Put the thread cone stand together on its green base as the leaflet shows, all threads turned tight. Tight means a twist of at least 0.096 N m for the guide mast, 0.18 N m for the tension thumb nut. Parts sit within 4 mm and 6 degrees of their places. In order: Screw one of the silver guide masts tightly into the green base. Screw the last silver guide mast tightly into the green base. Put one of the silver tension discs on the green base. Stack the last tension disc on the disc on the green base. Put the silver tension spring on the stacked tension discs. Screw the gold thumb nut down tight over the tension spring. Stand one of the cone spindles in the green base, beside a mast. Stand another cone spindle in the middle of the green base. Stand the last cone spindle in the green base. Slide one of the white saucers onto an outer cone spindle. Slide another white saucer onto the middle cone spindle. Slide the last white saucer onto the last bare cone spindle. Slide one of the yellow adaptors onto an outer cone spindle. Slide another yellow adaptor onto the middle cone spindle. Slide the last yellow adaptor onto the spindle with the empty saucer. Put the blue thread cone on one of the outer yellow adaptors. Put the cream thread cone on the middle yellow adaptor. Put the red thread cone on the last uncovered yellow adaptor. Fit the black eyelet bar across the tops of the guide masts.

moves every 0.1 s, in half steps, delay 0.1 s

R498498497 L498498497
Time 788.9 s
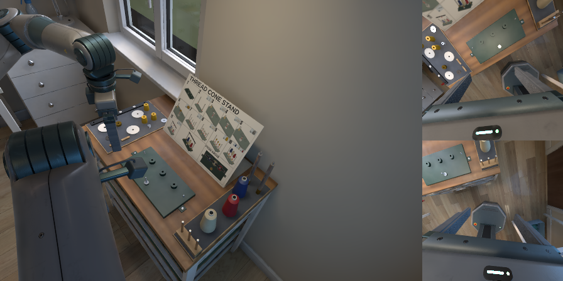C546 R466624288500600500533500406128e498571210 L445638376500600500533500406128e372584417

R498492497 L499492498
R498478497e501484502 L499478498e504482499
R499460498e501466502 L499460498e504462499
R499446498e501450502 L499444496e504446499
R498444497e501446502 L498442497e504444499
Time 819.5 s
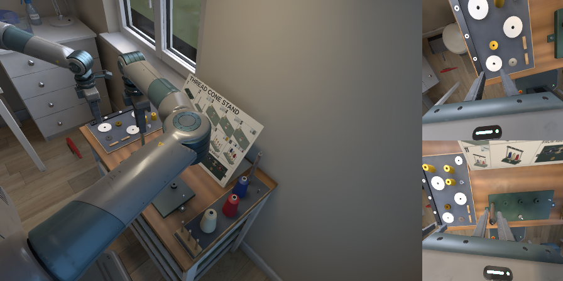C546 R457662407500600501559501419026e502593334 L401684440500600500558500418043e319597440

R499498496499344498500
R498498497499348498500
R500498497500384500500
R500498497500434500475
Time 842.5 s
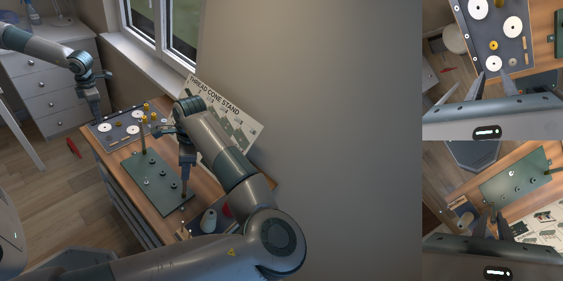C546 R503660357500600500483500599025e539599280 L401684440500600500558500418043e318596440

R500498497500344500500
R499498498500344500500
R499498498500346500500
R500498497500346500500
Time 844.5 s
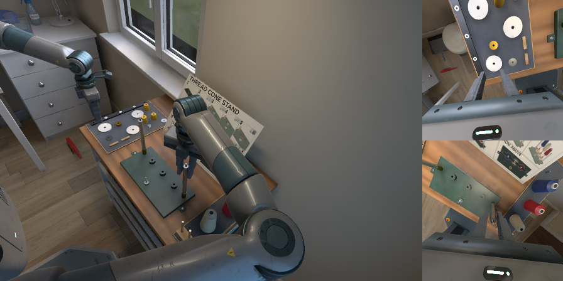C546 R503660357500600500596500473025e539600280 L401684440500600500558500418043e318596440

R499498496502506499500
R500498497500572500500
R499498498500620500500
R499498498500642500500e500496503
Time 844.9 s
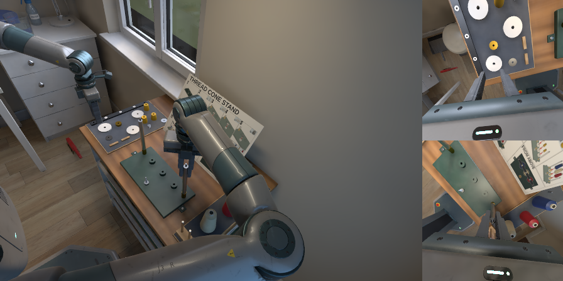C546 R503660357500600501599500488015e539600280 L401684440500600500558500418043e318596440

R499498496500648500500
R500500497500650500500
R500500497500650500500
R500500497500650500500
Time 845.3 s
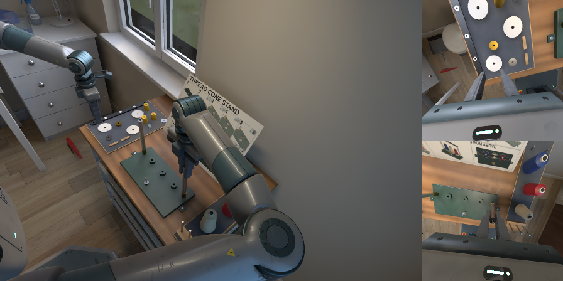C546 R503660357500600500561500421015e539600280 L401684440500600500558500418043e318596440

R499500496500650500500e500498503
R499498496501650502500
R499498496501652502500
R499500496501652502500
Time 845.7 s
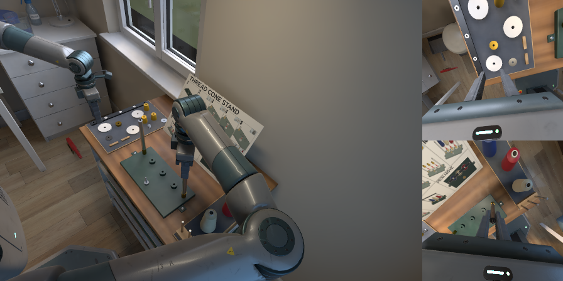C546 R503660357500600500483500401015e539600280 L401684440500600500558500418043e319596440

R499500496501652502500
R499500496501650502500
R499500496500650500500e502498499
R499498496500650500500
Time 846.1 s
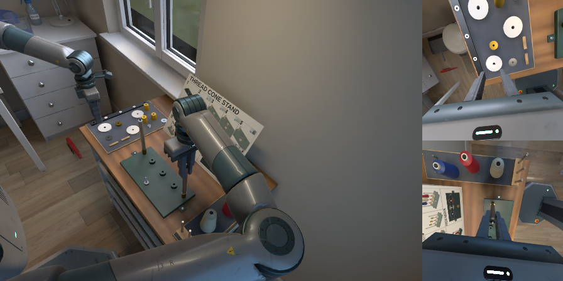C546 R503660357500600500416500446015e539600280 L401684440500600500558500418043e318596440

R499500496500650500500
R498500494500650500500
R498500494500650500500
R498500494500650500500
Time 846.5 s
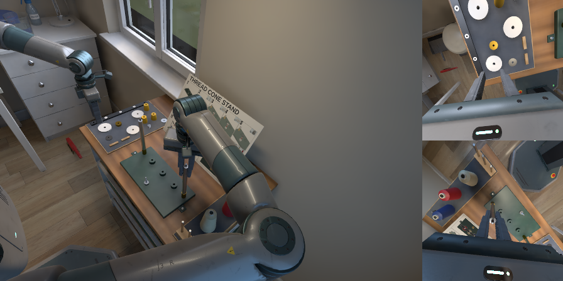C546 R503660357500600500403500525015e539599280 L401684440500600500558500418043e318596440

R498500494500650500500e501498502
R498498494500652500500
R498500494500652500500
R498500494500650500500
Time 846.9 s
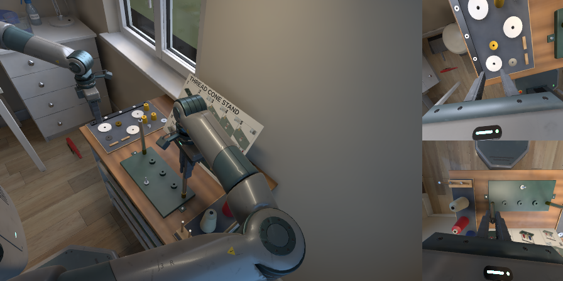C546 R503660357500600500453500588015e539599280 L401684440500600500558500418043e318596440

R497500495500650500500e498498501
R497500495500648500500
R498500497500614500500
R498498497500568500500
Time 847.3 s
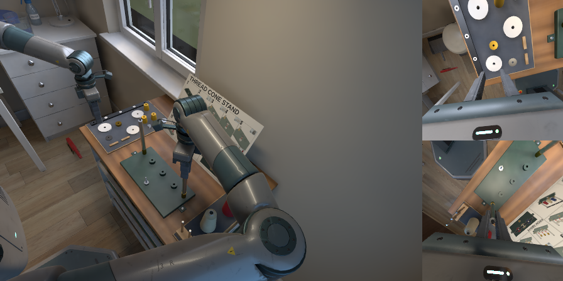C546 R503660357500600500534500594015e539598280 L401684440500600500558500418043e318596440

hold
hold
hold
hold
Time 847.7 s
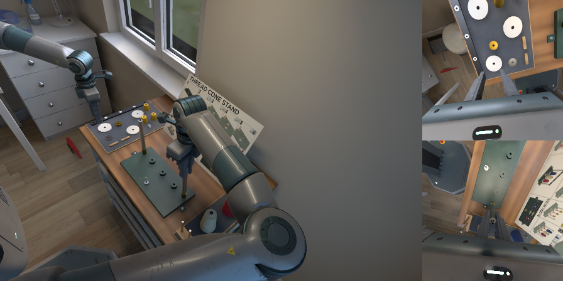C546 R503660357500600500560500580015e539598280 L401684440500600500558500418043e318597440

R498498497500452500510
R498498497500406500500
R498498497500366500500
R500500497500350500500e500500500
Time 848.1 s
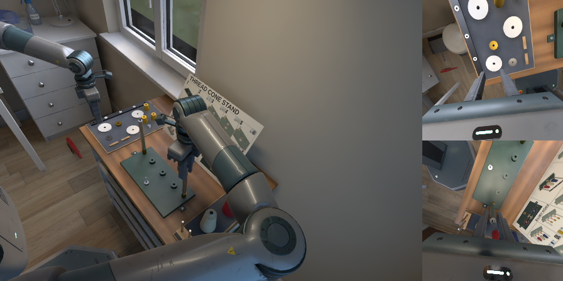C546 R503660357500600500544500590025e539598280 L401684440500600500558500418043e318597440

R500500497500346500500
R500500497502346499500
R500498497502346499500
R500498497502344499500
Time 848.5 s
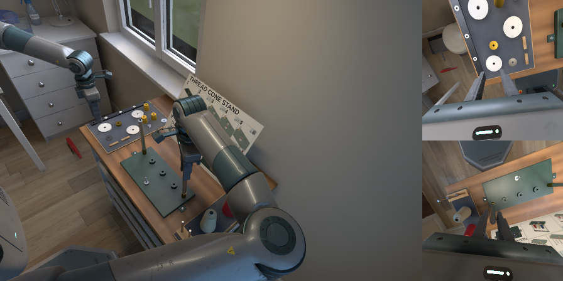C546 R503661357500600500463500593025e539598280 L401684440500600500558500418043e318597440

R500498497500344500500
R500498497500344500500
R499498498500346500500
R499498498500346500500e500498503
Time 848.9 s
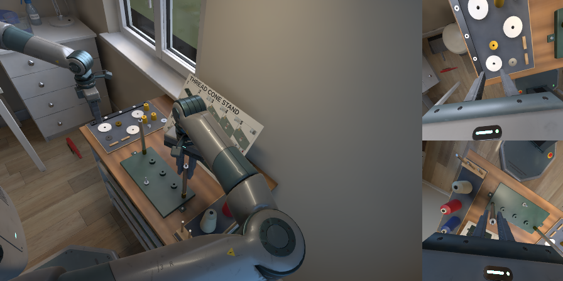C546 R503660357500600500406500533025e539599280 L401684440500600500558500418043e318597440

R500498497500346500500
R500498497500344500500
R500498497500344500500
R500498497500344500500
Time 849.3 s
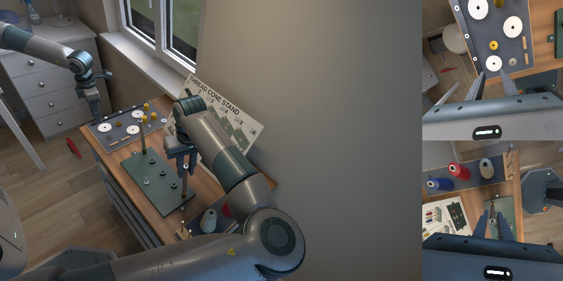C546 R503660357500600500413500451025e539599280 L401684440500600500558500418043e318596440

R499498498500346500500
R498498497500346500500
R498500497502346499500e500502500
R499500496502344499500
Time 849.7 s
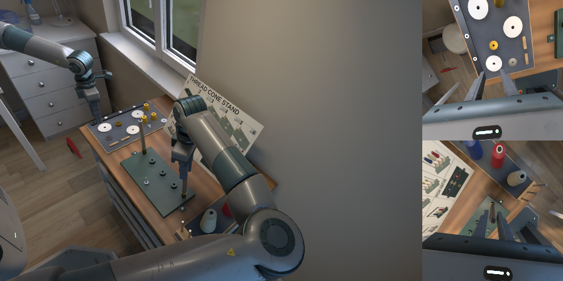C546 R503660357500600500480500402025e539600280 L401684440500600500558500418043e319596440

R500498497500344500500
R500498497500344500500
R500498497500346500500
R500498497500346500500
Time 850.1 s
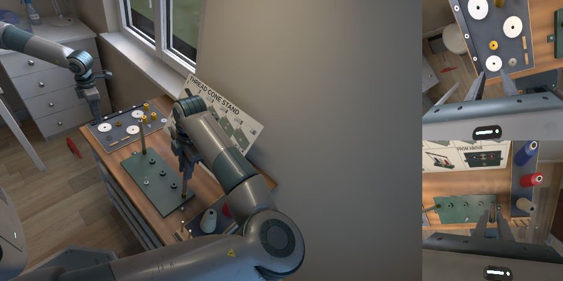C546 R503660357500600500561500421025e539600280 L401684440500600500558500418043e318596440

R500498497500348497500e500496503
R500498497500384497500
R499498498502432499475
R499498498500508500500
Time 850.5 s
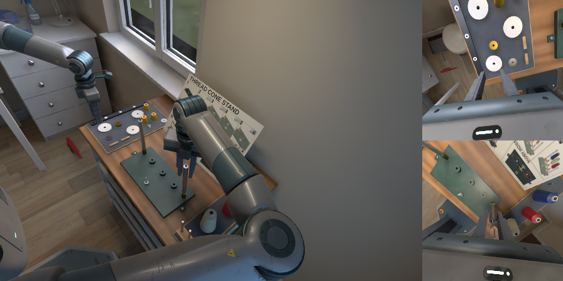C546 R503660357500600500599500489025e539600280 L401684440500600500558500418043e318596440

R500498497500576500500
R500498497500624500500
R499498496500646500500
R500498497500652500500
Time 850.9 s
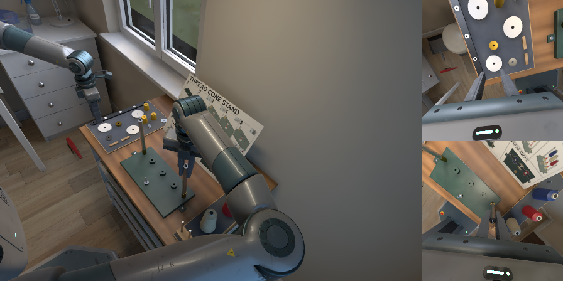C546 R503660357500600500595500468015e539600280 L401684440500600500558500418043e318597440

R500498497500654500500
R500498497501654502500e500494503
R500498497501654502500
R500498497501656502500
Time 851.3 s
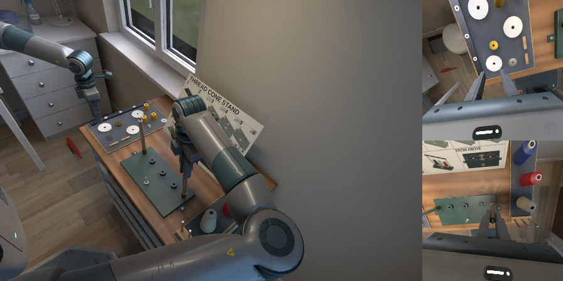C546 R503660357500600500540500408015e539600280 L401684440500600500558500418043e318597440

R500498497501656502500
R499498496501656502500
R499498496501654502500
R499498496501654502500
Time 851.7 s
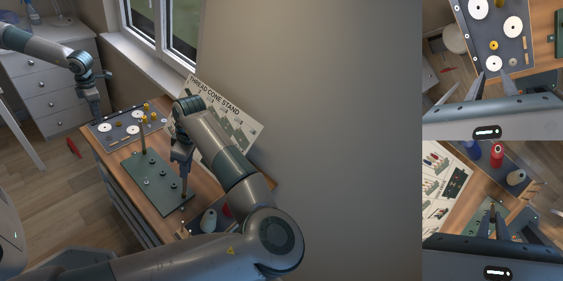C546 R503661357500600500467500406015e539599280 L401684440500600500558500418043e318596440

R499498496501654502500
R499498496503656500500
R499498496503656500500e502498496
R499498496503656500500
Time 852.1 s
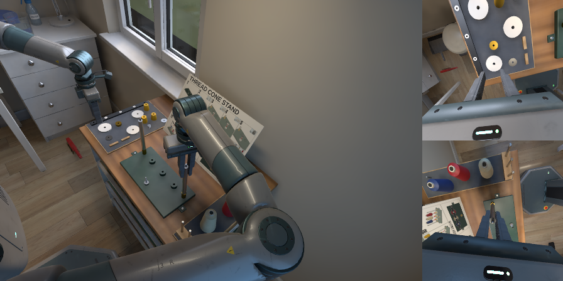C546 R503661357500600500404500473015e539600280 L401684440500600500558500418043e318596440

R499498496502654499500
R498498494500654500500
R498498494500654500500
R498498494500656500500
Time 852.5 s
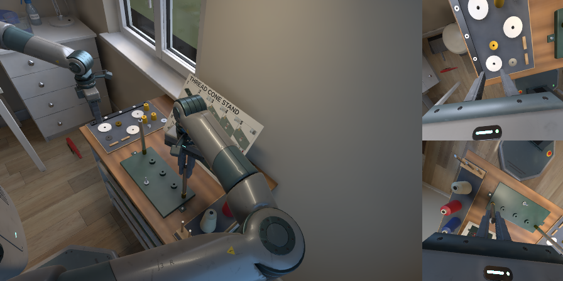C546 R503661357500600500416500555015e539599280 L401684440500600500558500418043e318596440

R498498494500656500500e498494501
R498498494500656500500
R498498494500654500500
R498498497500654500500
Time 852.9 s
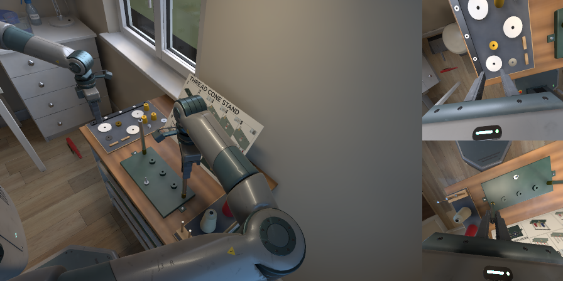C546 R503661357500600500487500599015e539599280 L401684440500600500558500418043e318596440

R498498497500624500500
R498498497500580500500
hold
hold
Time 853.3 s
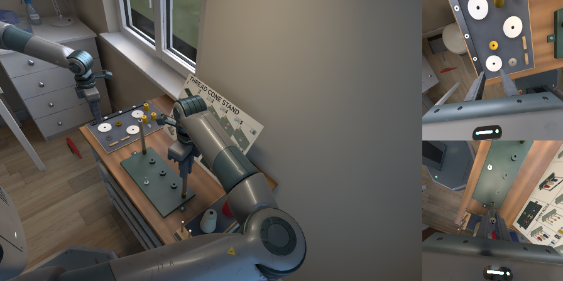C546 R503661357500600500555500583015e539599280 L401684440500600500558500418043e318596440

hold
hold
R498498497500452500510
R498498497500404500500 L500496497
